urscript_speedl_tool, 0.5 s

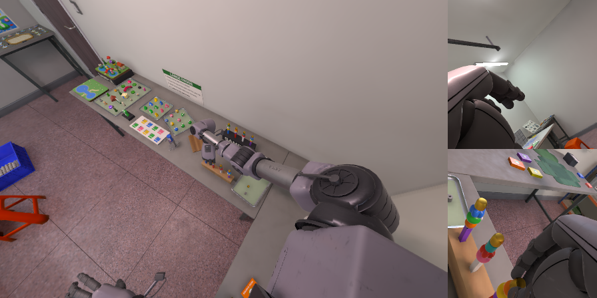R -67 821 397, 0 100 1, 5 1 -100, 8, tips 15 36 124, 22 59 125, 5 58 125, -11 40 61, -27 38 56. L -378 599 -125, -77 61 20, 58 79 -19, 96, tips 15 12 123, 26 -105 124, 5 -106 125, -16 -106 122, -40 -102 103. Base. Camera 983, 0 87 50, 100 0 0

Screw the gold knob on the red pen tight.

speedl(in_tool([-0.002, 0.004, 0.001, 0.00, 0.02, 2.05]), a=5) # right
rq_move(255) # right
set_thumb([0.000, 0.000, 0.000]) # right
set_index([0.000, 0.000, 0.000]) # right
set_middle([0.000, 0.000, 0.000]) # right
set_ring([0.000, 0.002, -0.008]) # right
set_little([0.000, 0.002, -0.004]) # right
speedl(in_tool([0.000, 0.000, 0.000, 0.00, 0.00, 0.00]), a=5) # left
rq_move(0) # left
set_thumb([0.000, 0.000, 0.000]) # left
set_index([0.000, 0.000, 0.000]) # left
set_middle([0.000, 0.000, 0.000]) # left
set_ring([0.000, 0.000, 0.000]) # left
set_little([0.000, 0.000, 0.000]) # left
set_base([0.000, 0.000, 0.000])
